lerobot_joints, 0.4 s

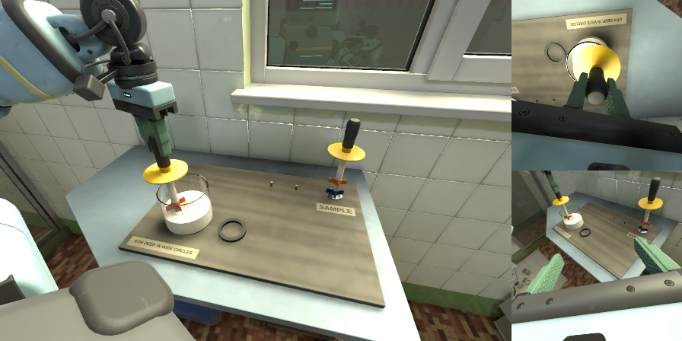R joints 90 25 -17 129 -93 85 2, 434 -57 288, 21 89 -39, 98 -21 5, 110. L joints 25 98 39 115 -69 111 -137, 369 447 226, 1 -1 -100, -18 98 -1, 28. Torso joints 294. Base. Camera 214 58 432, 62 54 -58, 66 -75 0
{"right_j1.pos": 89.5, "right_j2.pos": 24.7, "right_j3.pos": -17.2, "right_j4.pos": 129.1, "right_j5.pos": -93.1, "right_j6.pos": 85.4, "right_j7.pos": 1.9, "right_grip.pos": 100, "left_j1.pos": 24.6, "left_j2.pos": 98.1, "left_j3.pos": 38.7, "left_j4.pos": 115.4, "left_j5.pos": -68.7, "left_j6.pos": 111.1, "left_j7.pos": -136.6, "left_grip.pos": 26, "t1.pos": 294.1, "forward.pos": 0.0, "left.pos": 0.0, "turn_left.pos": 0.0}

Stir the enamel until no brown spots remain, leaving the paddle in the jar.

{"right_j1.pos": 89.5, "right_j2.pos": 24.7, "right_j3.pos": -17.2, "right_j4.pos": 129.1, "right_j5.pos": -93.1, "right_j6.pos": 85.4, "right_j7.pos": 1.9, "right_grip.pos": 100, "left_j1.pos": 19.9, "left_j2.pos": 104.2, "left_j3.pos": 37.4, "left_j4.pos": 108.3, "left_j5.pos": -68.8, "left_j6.pos": 105.7, "left_j7.pos": -141.9, "left_grip.pos": 17, "t1.pos": 294.1, "forward.pos": 0.0, "left.pos": -0.2, "turn_left.pos": 0.0}
